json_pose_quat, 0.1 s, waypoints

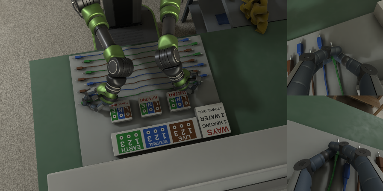R 616 -262 31, 0 -81 -58, -91 -24 33, 0, tips 0 -5 143, 12 -3 142, -12 12 147. L 616 220 31, -1 72 -69, 92 -27 -29, 0, tips 0 5 142, 12 3 141, -12 -12 146. Base. Camera 899 -114 992, -27 9 -96, 20 98 4
{"right": {"position": [0.616, -0.262, 0.031], "rotation": [0.381, 0.746, -0.485, 0.250], "gripper": 0.000, "thumb": [0.000, -0.005, 0.143], "index": [0.012, -0.003, 0.142], "middle": [-0.012, 0.012, 0.147]}, "left": {"position": [0.616, 0.220, 0.031], "rotation": [0.329, -0.768, -0.506, -0.213], "gripper": 0.000, "thumb": [0.000, 0.005, 0.142], "index": [0.012, 0.003, 0.141], "middle": [-0.012, -0.012, 0.146]}, "base": [0.000, 0.000, 0.000]}

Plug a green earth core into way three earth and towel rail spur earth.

{"right": {"position": [0.611, -0.260, 0.041], "rotation": [0.381, 0.747, -0.482, 0.253], "thumb": [0.000, 0.025, 0.121], "index": [0.012, -0.022, 0.129], "middle": [-0.012, -0.024, 0.125]}, "left": {"position": [0.616, 0.220, 0.041], "rotation": [0.327, -0.769, -0.507, -0.209], "thumb": [0.000, -0.023, 0.123], "index": [0.012, 0.020, 0.130], "middle": [-0.012, 0.021, 0.127]}}
